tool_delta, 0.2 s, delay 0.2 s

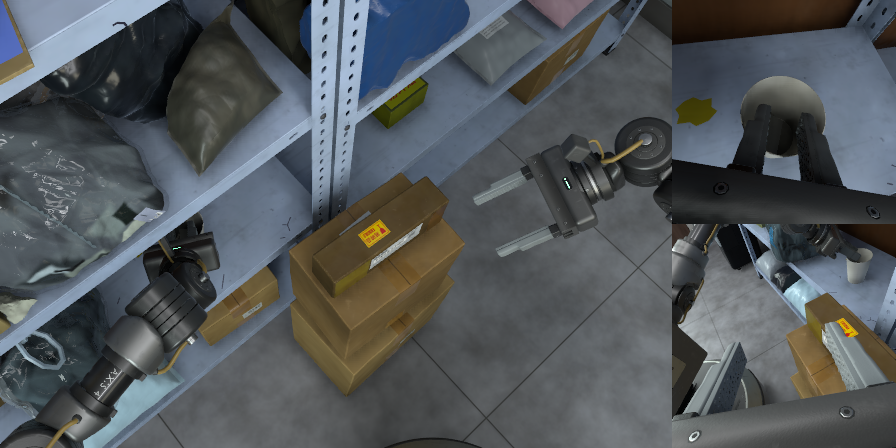R 241 808 342, -84 47 -28, -31 0 95, 70. L -232 1037 417, -20 64 74, 97 -1 26, 24. Camera 1646, 3 92 39, 100 -3 0

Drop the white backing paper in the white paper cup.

L507500488500503501500
